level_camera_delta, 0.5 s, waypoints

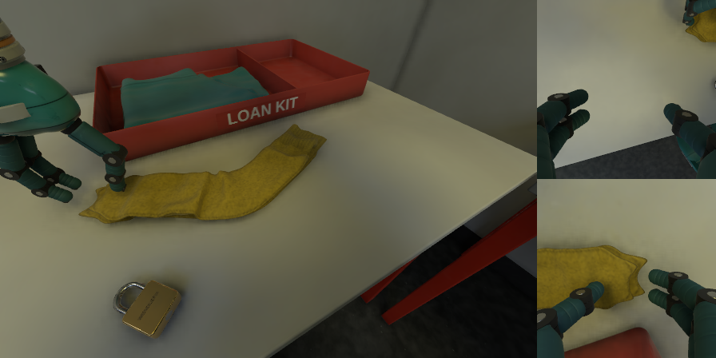R -235 209 199, 2 100 1, -100 2 -10, 46, tips 0 -32 146, 12 31 147, -12 31 147. L -371 59 20, -2 98 18, 99 -1 15, 78, tips 0 48 146, 12 -47 147, -12 -47 147. Base. Head -40 45. Camera 1046, 0 71 71, 100 0 0

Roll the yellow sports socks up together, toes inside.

R496519500500500500497t500502500i500498500m500498500 L500500500500500500501t500500500i500500500m500500500 B500500500
